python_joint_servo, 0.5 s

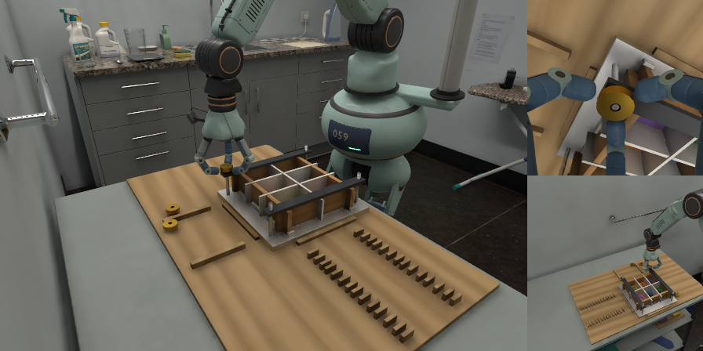R joints 5 40 95 1 39 -168, 520 -51 88, 0 0 -100, -95 30 0, 36, tips 0 -26 133, 22 14 132, -22 14 132. Torso joints 291. Base. Camera 975 500 446, -64 -61 -46, -69 73 -1
arm.servo_j([0.093, 0.701, 1.651, 0.013, 0.675, -2.939])
arm.gripper.move(0.036)
arm.move_thumb(0.000, -0.026, 0.133)
arm.move_index(0.022, 0.014, 0.132)
arm.move_middle(-0.022, 0.014, 0.132)
torso.move(0.291)
base.move(0.000, 0.000, 0.000)

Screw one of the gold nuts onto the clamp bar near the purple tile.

arm.servo_j([0.093, 0.701, 1.651, 0.014, 0.675, -2.888])
arm.gripper.move(0.023)
arm.move_thumb(0.000, -0.020, 0.133)
arm.move_index(0.017, 0.010, 0.132)
arm.move_middle(-0.016, 0.009, 0.132)
